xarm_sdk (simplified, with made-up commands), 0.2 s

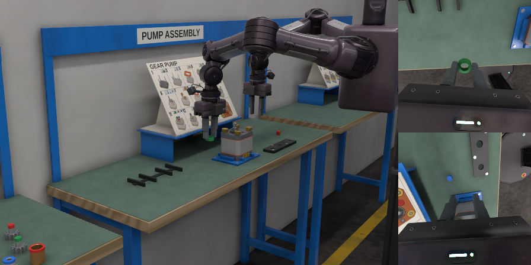R 502 -132 1015, 0 0 -100, -97 25 0, 33. L 526 260 1008, 1 0 -100, -32 -95 -1, 28. Base. Camera -177 1721 1444, 44 -86 -26, -89 -46 1
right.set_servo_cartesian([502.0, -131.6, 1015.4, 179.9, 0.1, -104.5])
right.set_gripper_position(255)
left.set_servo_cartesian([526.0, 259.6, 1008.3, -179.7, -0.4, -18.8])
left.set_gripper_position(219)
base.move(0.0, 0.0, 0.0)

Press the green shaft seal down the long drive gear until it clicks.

right.set_servo_cartesian([501.0, -179.7, 998.7, 179.8, 0.1, -111.0])
left.set_servo_cartesian([527.8, 217.4, 1032.5, -180.1, 0.0, -17.3])
left.set_gripper_position(131)
base.move(0.0, -0.1, 0.0)
